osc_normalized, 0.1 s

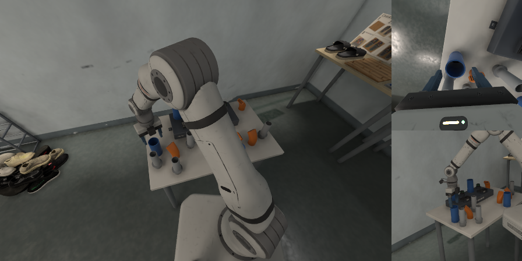R 418 396 136, -1 0 -100, 62 -79 -1, 73. Base. Camera -1 155 753, 62 4 -79, 6 -100 0

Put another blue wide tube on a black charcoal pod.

[-0.002, 0.001, -0.002, 0.000, 0.000, 0.000, -0.32, 0.000, 0.000, 0.000]
